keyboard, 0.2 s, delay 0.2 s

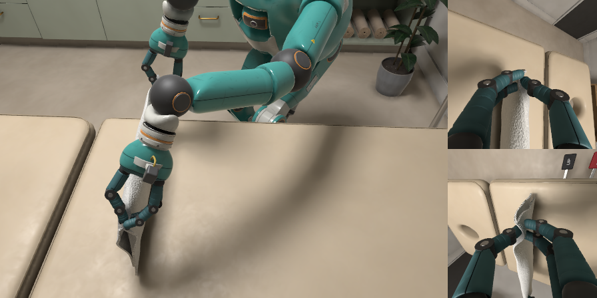R -171 557 735, -34 93 -12, 94 34 -2, 0, tips 0 -7 144, 12 9 144, -12 7 147. L -180 557 342, -38 75 -54, -90 -44 3, 0, tips 0 4 143, 12 -5 146, -12 -12 143. Camera 1379, -1 74 67, 100 1 0

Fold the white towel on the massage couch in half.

R> a3 r5 s10 j1 L> d1 r5 s11 q1 j2
